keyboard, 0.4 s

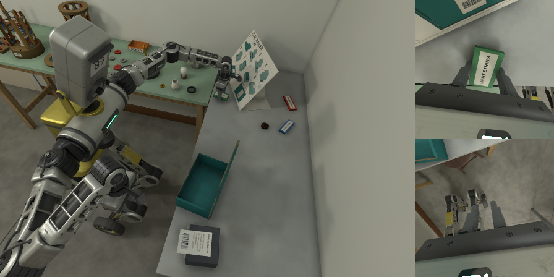R -210 708 274, 0 100 0, -25 0 -97, 26. L 144 879 1020, 0 100 0, -40 0 -92, 53. Base. Camera 907, 6 79 61, 100 -7 0

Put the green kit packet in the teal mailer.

L> a15 r36 s86 e13 x6
